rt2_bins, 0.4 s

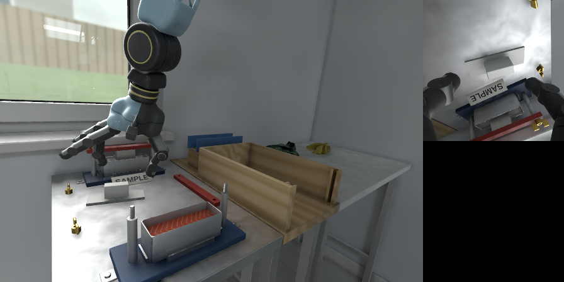R 785 50 965, 36 -3 -93, 68 69 24, 93, tips 0 -60 176, 30 124 157, 0 56 178, -30 124 157. Camera 345 354 1147, 53 -82 -21, -83 -56 7

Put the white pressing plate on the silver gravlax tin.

0 162 125 103 105 132 156 100 128 128 128 128 128 128 128 128 128 128 128 128
